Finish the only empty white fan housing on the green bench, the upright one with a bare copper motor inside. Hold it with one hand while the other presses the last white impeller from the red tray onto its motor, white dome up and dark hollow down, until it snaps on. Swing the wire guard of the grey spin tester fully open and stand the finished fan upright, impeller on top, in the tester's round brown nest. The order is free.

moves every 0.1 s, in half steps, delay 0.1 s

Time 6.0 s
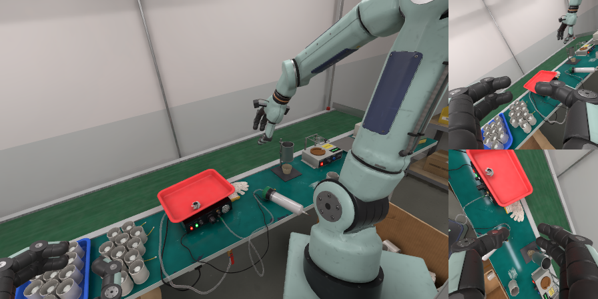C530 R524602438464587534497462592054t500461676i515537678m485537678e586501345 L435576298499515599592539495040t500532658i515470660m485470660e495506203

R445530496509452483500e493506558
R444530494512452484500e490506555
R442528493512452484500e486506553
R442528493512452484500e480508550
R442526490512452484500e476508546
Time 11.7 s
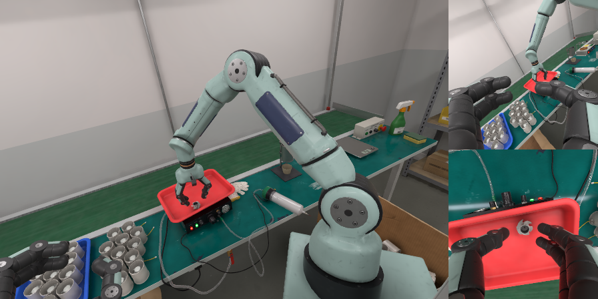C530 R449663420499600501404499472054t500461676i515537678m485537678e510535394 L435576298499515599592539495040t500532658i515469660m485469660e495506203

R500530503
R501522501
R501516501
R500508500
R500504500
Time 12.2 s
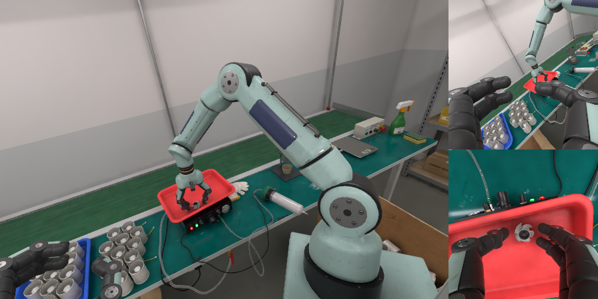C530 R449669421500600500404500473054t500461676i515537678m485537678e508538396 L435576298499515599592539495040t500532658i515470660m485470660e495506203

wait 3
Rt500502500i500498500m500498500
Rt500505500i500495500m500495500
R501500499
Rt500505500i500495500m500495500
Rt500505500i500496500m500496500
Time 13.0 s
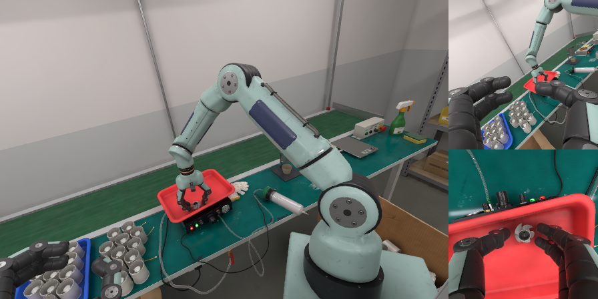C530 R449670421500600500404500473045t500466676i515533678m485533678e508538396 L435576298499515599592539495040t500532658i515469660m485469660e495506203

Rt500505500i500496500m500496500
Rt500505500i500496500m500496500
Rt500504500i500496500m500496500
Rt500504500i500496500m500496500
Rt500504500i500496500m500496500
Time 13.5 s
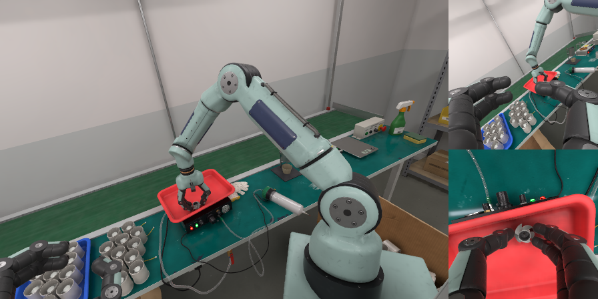C530 R449670420500600500404500473032t500473676i515527678m485527678e508538396 L435576298499515599592539495040t500532658i515469660m485469660e495506203

Rt500504500i500496500m500496500
Rt500499500i500496500m500501500
Rt500501500i500499500m500499500
Rt500505498i500498499m500497499
Rt500508498i500497499m500495499
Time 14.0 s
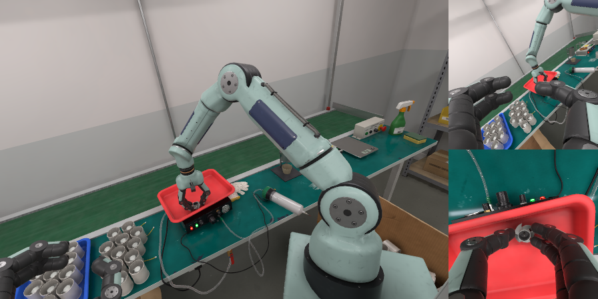C530 R449669420500600500404500473029t500474677i515524678m485526678e508538396 L435576298499515599592539495040t500532658i515469660m485469660e495506203

Rt500506498m500496499
Ri500496499m500496499 L502504509502502496500
L509518525502504485500
L516534548503506470500
L523552571505508458500
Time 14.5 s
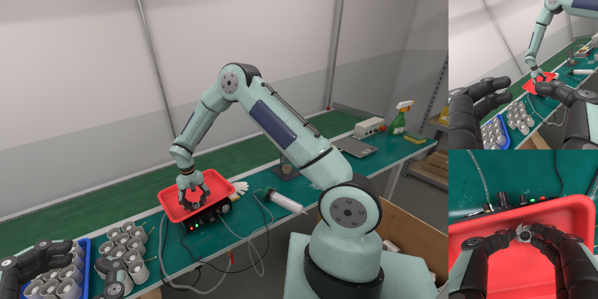C530 R449669420500600500404500473026t500476676i515524678m485525678e508538396 L436578300501514599594535494040t500532658i515469660m485469660e493506205

L527560584505512449500
L529564589504514448500
L529564589503514446500
L531564588501514448500
R500494500 L530564586498514448500
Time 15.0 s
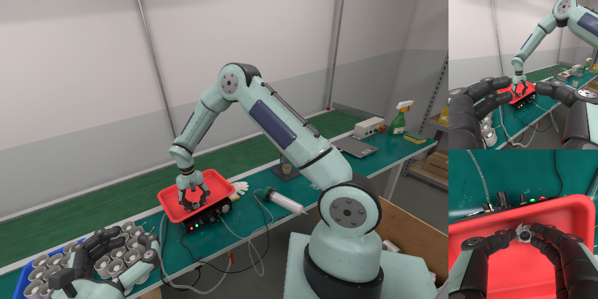C530 R449669420500600500404500473026t500476676i515524678m485525678e508538396 L444594323518506598598487482040t500532658i515469660m485469660e465516228

R500480500 L530564586497516449500
R503462500499500501500 L531564588496516447500
R507442499493502504500 L531564588494516449500e445572598
R520432495482506510500 L528560585493518450500e455574597
R536442492466510520500t500506499i500495499m500495499e579468525 L528556579492518456500e466572587
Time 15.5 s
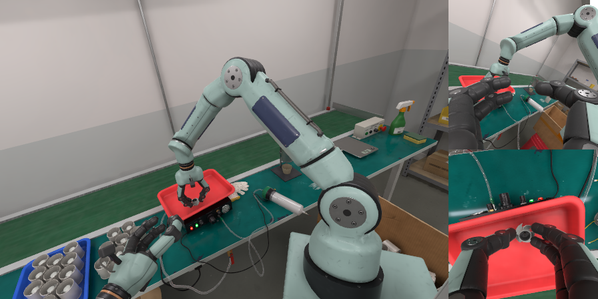C530 R450660420498600497403497474026t500476676i515524678m485525678e516532396 L452611346534497594577444470040t500532658i515469660m485469660e449535252

R547454490456512526500t500506498i500494498m500494498e585478531 L526552574491516460500
R552460488449514530500t500507498e582488534 L526552574491516460500
R555462486446514530500i500494498e572498535 L524554575489518458500
R555462486442514531500e559508536 L527556578487520458500
R556460484438514529500e545518538 L527558581484520458500
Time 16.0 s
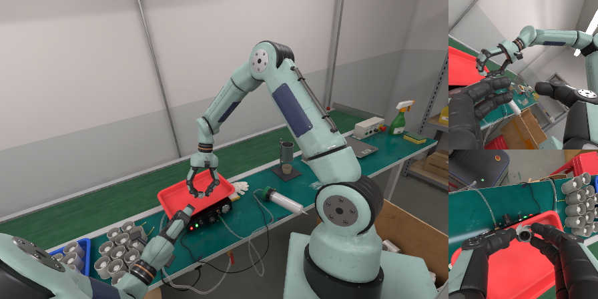C530 R461649416476590464405470490026t500476676i515524678m485524678e532529402 L459623364546489588548419465040t500532658i515469660m485469660e444551269

R559460485435514529500e542532546 L532554587485520460500
R559460482433512531500 L538544590488516465500
R559462482432510529500 L542528586490512477500
R556462482433508528500 L542506573495504488500
R548468484442506523500 L534494553
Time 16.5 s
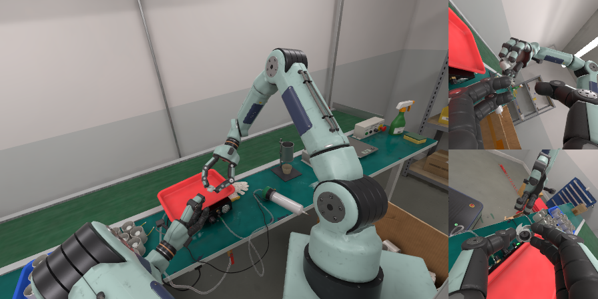C530 R475638410450550429416451524026t500476676i515524678m485524678e545536413 L468636386557483580513405470040t500532658i515469660m485469660e447571290

R533478489458502516500 L522490534499498501500
R520488493474500510500 L513494518
R510494496486500505500 L505496509
hold
hold
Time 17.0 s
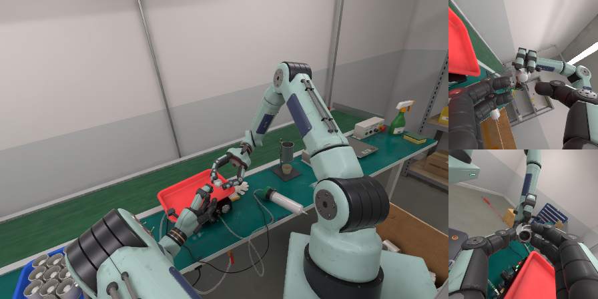C530 R483632408443518420424451542026t500476676i515524678m485524678e551547422 L474635395557483581511405472040t500532658i515469660m485469660e452571295

R500500497
hold
hold
L504498507
L509496516
L514494525e517500519
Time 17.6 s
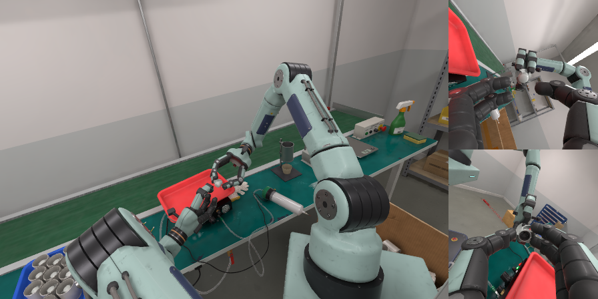C530 R483632408444517419424451543026t500476676i515524678m485524678e551547422 L474634396557483581512405472040t500532658i515469660m485469660e453571296

L515494529e520502522
L514494525
L512494519
L509496513
L508498509
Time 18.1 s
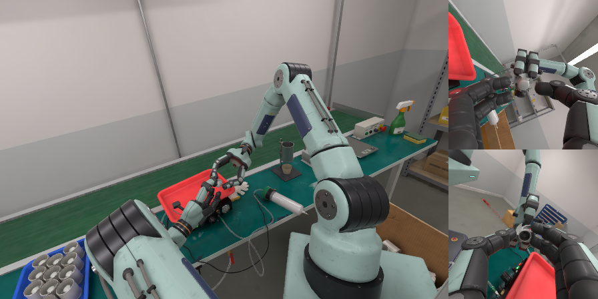C530 R483632408444517419424451543026t500476676i515524678m485524678e551547422 L478633402557483581512405472040t500532658i515469660m485469660e456571300

hold
L501500501
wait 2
Lt500496500i500504500m500504500
Lt500495500i500505500m500505500
Lt500495500i500505500m500505500
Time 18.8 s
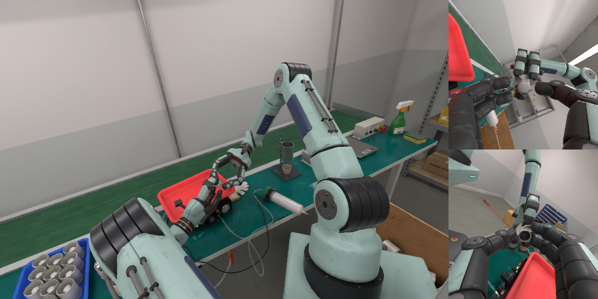C530 R483632408444517419424451543026t500476676i515524678m485524678e551547422 L479633403556483581512405472039t500531658i515470660m485470660e457571300

Lt500497500i500505500m500505500
Lt500498500i500505500m500505500
Lt500498500i500505500m500505500
Lt500497500i500505500m500505500
Lt500496500i500505500m500505500
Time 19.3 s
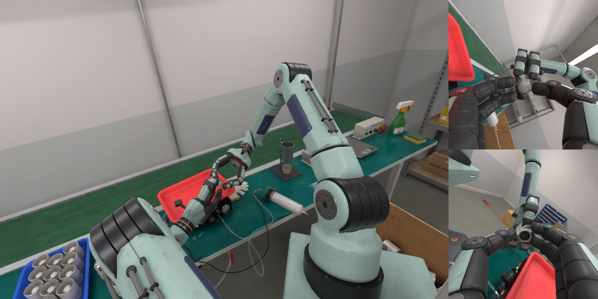C530 R483632408444517419424451543026t500476676i515524678m485524678e551547422 L479633403556483581512405472025t500526659i515478660m485478660e457571300

Lt500496500i500505500m500505500
Lt500496500i500505500m500505500
Lt500496500i500505500m500505500
Lt500499500i500505500m500505500
Lt500501500i500502500m500505500
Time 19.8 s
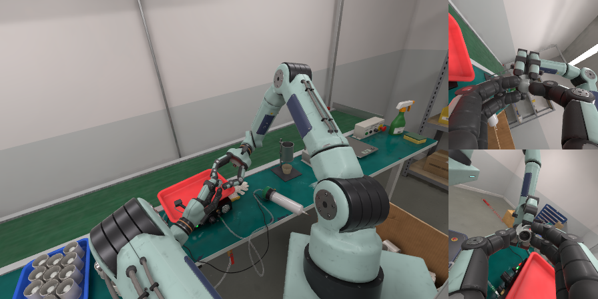C530 R483632408444518419424451543026t500476676i515524678m485524678e551547422 L479633403556483581512405472012t500520659i515486661m485486660e457571300

Lt500499499i500501499m500501499
Lt500496497i500502498m500501498
Lt500495497m500501498
hold
Lm500503499
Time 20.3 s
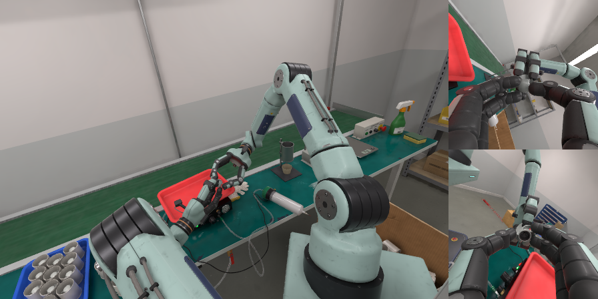C530 R483632408444517419424451543026t500476676i515524678m485524678e551547422 L479633403556483581512405472012t500521659i515486660m485487660e457571300

Li500503499
Lt500496498
hold
Rt500506498i500495498m500496499
Rt500502500i500498500m500499500
Rt500499500i500501500m500501500
hold
Rt500499500i500501500m500501500
Rt500499500i500501500m500502500
Rt500497500i500504500m500504500
Rt500491500i500508500m500508500
Rt500489500i500511500m500510500
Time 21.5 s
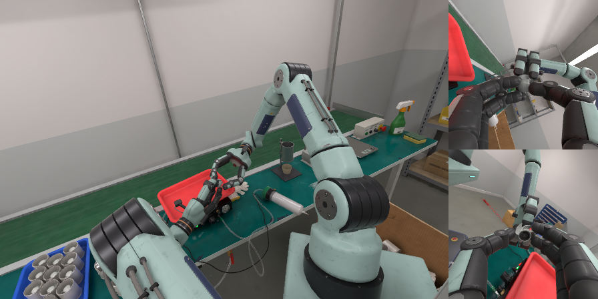C530 R483632408444518419424451543030t500473677i515526678m485527678e551547422 L479633403556483581512405472012t500521659i515486660m485487660e457571300

Rt500488500i500511500m500511500
Rt500489500i500511500m500511500
Rt500489500i500511500m500512500
Rt500489500i500511500m500512500
Rt500492500i500509500
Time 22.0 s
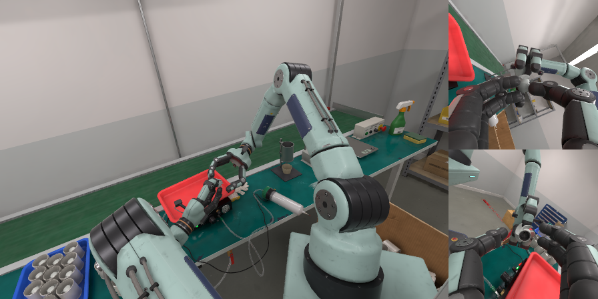C530 R483632408444517419424451543063t500456677i515542678m485542678e551547422 L479633403556483581512405472012t500520659i515486661m485487660e457571300

Rt500495500
hold
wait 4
R501500501
R507498510
R516496521
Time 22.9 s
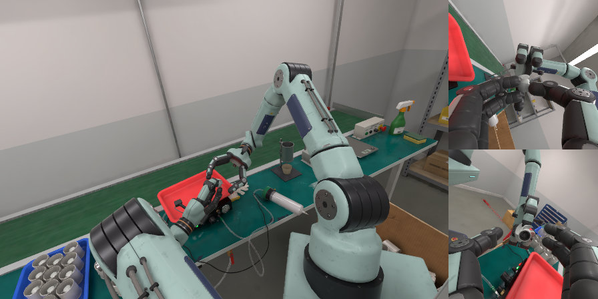C530 R483632408444517419424451543080t500448677i515550678m485550678e551547422 L479633403556483581512405472012t500520659i515486661m485487660e457571300

R529492533500502500500
R543490539502506496500 Lt500497499i500504498m500503498
R570490536501518483500
R598492528500530473500
R614492519500536467500
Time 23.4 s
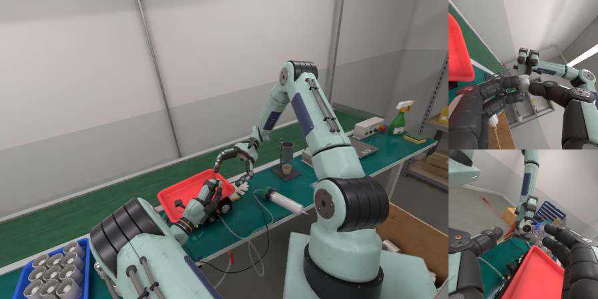C530 R492630416440521423424455547080t500448677i515550678m485551678e557544421 L479633403557483581512405472012t500521659i515486660m485487660e457571300

R617492516502540466500 L501498499
R617496519502542466500 L500498497495500510500
R616500522500544467500 L502496493488500522500
R616500524497544470500 L505492490481500533500
R613502527497546473500 L509492489477500543500
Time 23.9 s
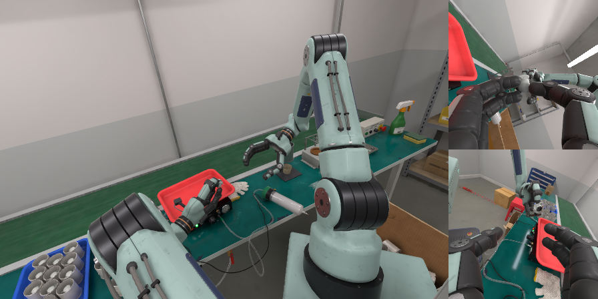C530 R525630422424543452439477576080t500448677i515550678m485551678e572525404 L479633402558493581521405477012t500521659i515486660m485487660e461562300

R613504530498546474500 L506490489475500547500t500495498m500503498
R612506531497548476500 L506490489475504547500m500504498
R609510534497548479500 L506494489474506545500i500504498e584418500
R607512538498550483500 L506496489472508547500
R608512540498550486500 L510496491472510547500
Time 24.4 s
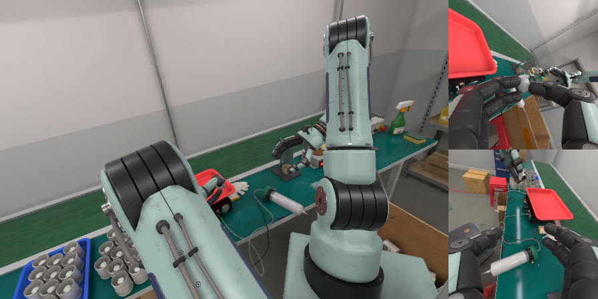C530 R551631430420558482470489595080t500448677i515550678m485551678e578521398 L481632399555530578554416493012t500521659i515486660m485487660e475543299

R607514541498552486500 L509496489472510544500
R604516544498552489500 L508498490471512542500
R600518548499552493500 L509500492471514542500
R599522550500550494500 L510500493471516542500
R599522550502550496500 L512502492470518541500
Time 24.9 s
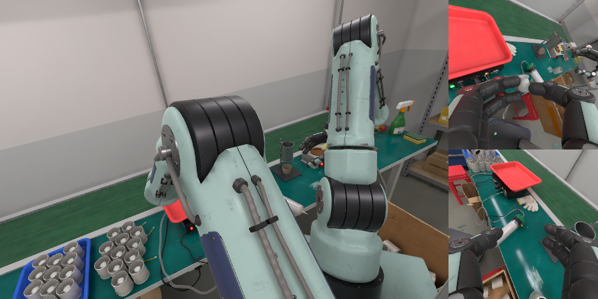C530 R579635442426565516515492599080t500448677i515551678m485551678e584522398 L482632396543567561582443503012t500521659i515486660m485487660e496531300

R596522553501552499500 L509506492467520541500e588510531
R596526556503552500500e518536532 L509508492465520539500e586522536
R593530559506550503500 L512508492466522536500e577530538
R590530561507548505500 L512510492464522535500
R589528563507550507500 L512512492463522533500
